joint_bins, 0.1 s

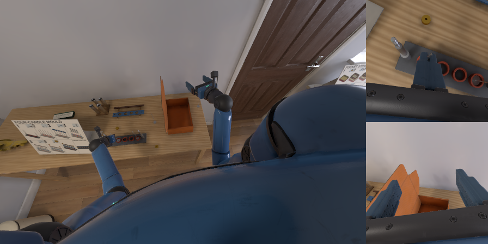R joints 18 -4 141 25 -66 163, 538 -279 1278, 96 8 -26, 8 -100 0, 94. L joints 17 8 80 15 -54 153, 601 322 914, 60 -5 -80, -8 -100 0, 2. Torso joints 830. Base. Camera 92 -25 1739, 46 -18 -87, -37 -93 0

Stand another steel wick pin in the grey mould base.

128 128 128 128 128 128 255 128 128 127 128 128 128 43 128 128 128 128
